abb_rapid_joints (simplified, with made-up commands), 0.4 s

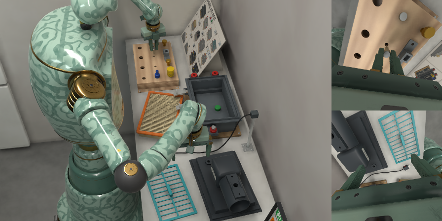R joints 69 68 -66 122 120 -116 -2, 390 -309 219, 1 0 -100, -100 -5 -1, 110. L joints 0 97 -31 117 95 -64 -25, 299 468 98, 0 1 -100, 95 31 0, 16. Torso joints 362. Base. Camera 245 -1229 1397, 4 70 -72, 100 -7 -1
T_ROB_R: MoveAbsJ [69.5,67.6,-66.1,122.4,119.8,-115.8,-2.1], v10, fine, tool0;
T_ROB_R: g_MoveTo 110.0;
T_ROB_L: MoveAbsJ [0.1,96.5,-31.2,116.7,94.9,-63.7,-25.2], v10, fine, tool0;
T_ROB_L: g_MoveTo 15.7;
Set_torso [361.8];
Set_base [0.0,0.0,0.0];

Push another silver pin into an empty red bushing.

T_ROB_L: MoveAbsJ [7.0,81.6,-19.2,117.6,101.7,-93.5,-15.4], v200, fine, tool0;
T_ROB_L: g_MoveTo 0.3;
